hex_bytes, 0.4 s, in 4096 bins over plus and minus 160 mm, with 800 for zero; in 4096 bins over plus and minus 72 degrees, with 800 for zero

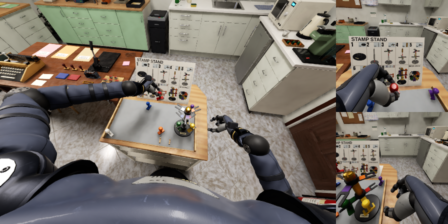R 228 531 263, -54 80 26, 42 -2 91, 26, tips 15 19 124, 15 76 126, 6 44 74, -10 40 66, -21 40 59. L -55 517 476, 61 79 3, 6 -1 -100, 13, tips 15 -26 125, 15 -62 126, 7 -45 64, -10 -42 58, -21 -41 53. Base. Head 8 57. Camera 716, 0 84 54, 100 0 0

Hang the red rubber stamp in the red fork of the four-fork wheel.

800800800800800800BA4800800800800800800800800800800800800800800800AF789BA666E27FB96EFFF800800800800800800800800800800800800800800800800800800800800
